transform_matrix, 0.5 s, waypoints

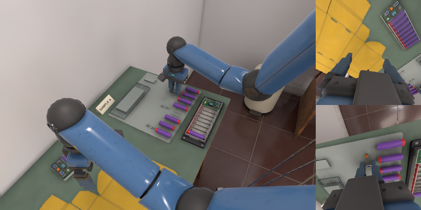R 489 -379 26, 0 0 -100, -99 16 0, 21. L 571 110 148, 0 0 -100, 33 -94 0, 94. Camera 286 310 717, 26 -62 -74, -93 -35 -3
right matrix: -0.162 -0.987 0.003 0.489 -0.987 0.162 -0.001 -0.379 0.000 -0.003 -1.000 0.026; gripper: 0.021
left matrix: 0.943 0.332 -0.002 0.571 0.332 -0.943 0.004 0.110 0.000 -0.005 -1.000 0.148; gripper: 0.094

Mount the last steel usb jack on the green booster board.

right matrix: -0.157 -0.988 0.006 0.490 -0.988 0.157 -0.001 -0.379 0.000 -0.006 -1.000 0.022; gripper: 0.009
